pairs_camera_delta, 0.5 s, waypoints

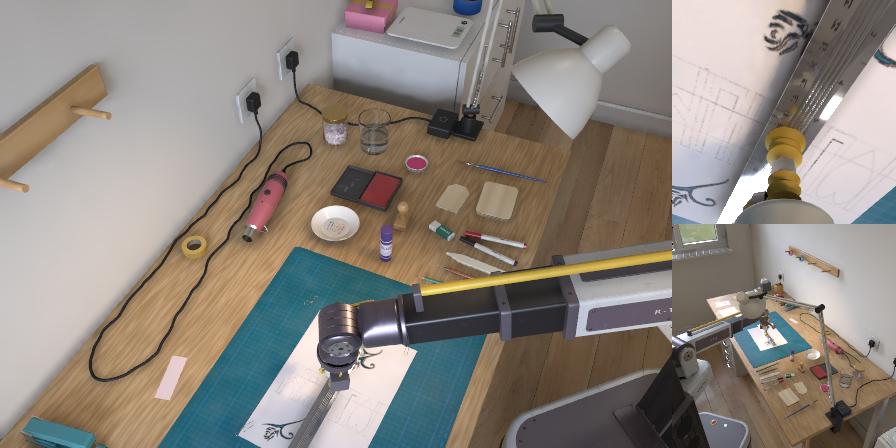R -3 290 1151, -5 64 76, 98 -11 15, 0. Camera 1061, -3 -68 -73

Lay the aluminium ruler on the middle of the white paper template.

position x=-6 y=+10 z=+2 rotation rx=-0.3 ry=+0.1 rz=-0.1
